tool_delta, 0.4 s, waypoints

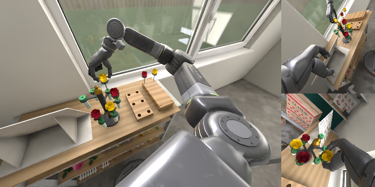R -190 291 388, -3 100 -4, -90 -4 -43, 41, tips 15 18 124, 24 73 126, 6 74 125, -10 41 61, -21 41 55. L -428 186 10, 0 100 0, -17 0 -99, 46, tips 15 -16 124, 24 -77 125, 6 -78 125, -10 -40 66, -21 -39 59. Base. Head -35 47. Camera 589, 0 73 69, 100 0 0

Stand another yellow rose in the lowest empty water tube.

R499499528500500500485t500504500i500499500m500498499r500500500l500500500 L500500500500500500501t500500500i500500500m500500500r500500500l500500500 B500500500
